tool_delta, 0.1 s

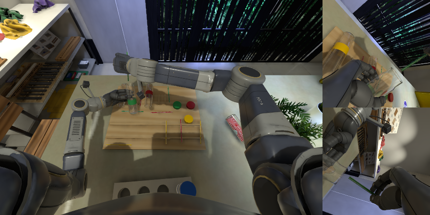R -161 390 488, -1 52 85, -100 -5 2, 2, tips 15 39 125, 24 56 125, 6 55 126, -10 42 56, -22 41 51. L -164 523 417, 100 2 5, 5 -50 -87, 41, tips 15 -18 124, 20 -74 125, 4 -74 125, -13 -75 121, -27 -71 110. Base. Head 0 57. Camera 669, 0 84 54, 100 0 0

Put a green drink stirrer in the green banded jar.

R519497503500500500498t501514495i499494498m500494497r500500500l501500500 L500500499500500500485t500462487i499520495m501512497r501504499l500502500 B500500500 E500499
